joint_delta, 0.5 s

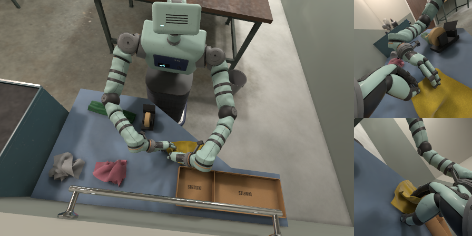R joints 74 26 -42 69 125 -73 -49, 584 60 23, 4 42 -91, -21 89 40, 41, tips 13 13 105, 18 66 105, 3 66 105. L joints 84 38 -42 59 135 -101 -18, 625 90 69, -20 -8 -98, -9 99 -6, 0, tips 13 -35 103, 17 -47 104, 3 -47 104. Torso joints 118. Base. Camera 810 31 875, -44 5 -90, -11 99 11

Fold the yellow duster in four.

R507483499480496502493504t498496500i500499500m500500500 L503502501499504496502500t501494498i500504499m500501500 B500500500
